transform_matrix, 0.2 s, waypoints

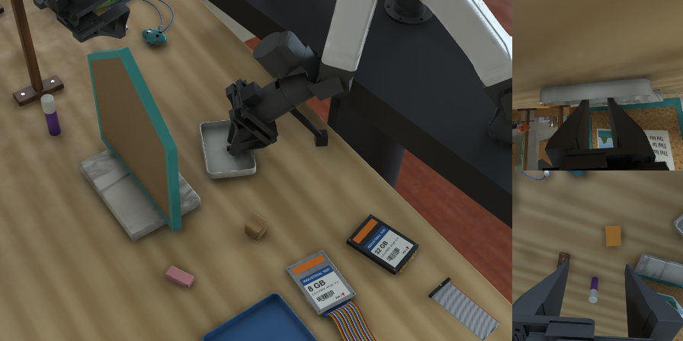R 399 -300 176, -5 -4 -100, -5 100 -4, 75. L 328 -49 17, 64 -45 -62, 57 82 -1, 24. Camera 958 629 1083, -45 -44 -77, -73 68 4
right matrix: -0.998 -0.047 -0.051 0.399 -0.045 0.998 -0.041 -0.300 0.053 -0.038 -0.998 0.176; gripper: 0.075
left matrix: -0.515 0.573 0.638 0.328 0.353 0.820 -0.451 -0.049 -0.781 -0.007 -0.624 0.017; gripper: 0.024

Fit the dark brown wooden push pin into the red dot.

left matrix: -0.515 0.573 0.637 0.328 0.353 0.819 -0.452 -0.049 -0.781 -0.008 -0.624 0.017; gripper: 0.017
